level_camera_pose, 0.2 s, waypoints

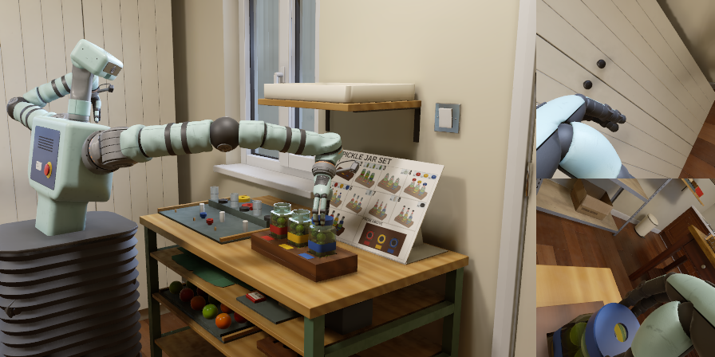R 143 379 1383, 0 100 -1, -34 -1 -94, 53, tips 12 7 105, 20 72 105, 4 72 106. L -684 179 2162, 0 100 0, 26 -1 -97, 81, tips 13 10 103, 18 -89 104, 3 -90 105. Base. Camera 525, 0 19 98, 100 1 0
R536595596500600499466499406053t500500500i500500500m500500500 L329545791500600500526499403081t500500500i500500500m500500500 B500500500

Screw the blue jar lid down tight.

R536594596500600499466499406063t500496500i500505500m501505500 L329545791500600500525500403081
